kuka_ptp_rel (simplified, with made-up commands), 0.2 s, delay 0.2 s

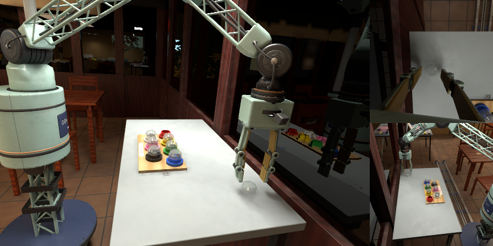R joints 36 63 64 0 53 62, 840 -589 52, 0 0 -100, -99 14 0, 68. Torso joints 220. Base. Camera 482 -1079 385, 24 92 -31, 97 -23 7

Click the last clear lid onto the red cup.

PTP_REL {A1 -0.01, A2 0.92, A3 -0.19, A4 -0.01, A5 -0.69, A6 0.01}
